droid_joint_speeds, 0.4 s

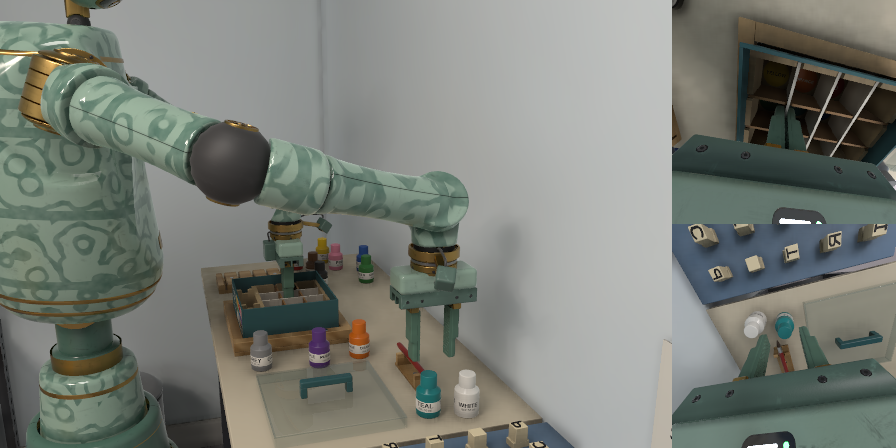R joints 74 53 -85 72 -125 90 -98, 516 -415 907, -1 -1 -100, -100 0 1, 42. L joints 62 15 -88 93 90 -103 110, 389 19 852, 0 0 -100, -1 -100 0, 2. Torso joints 388. Base. Camera 181 -1192 1299, 24 94 -24, 97 -25 -2

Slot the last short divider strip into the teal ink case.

[0.00, 0.00, 0.00, 0.00, 0.00, 0.00, 0.00, 0.62, 0.01, 0.00, 0.00, 0.01, 0.01, 0.00, 0.01, 0.89, 0.000, 0.000, 0.000, 0.000]
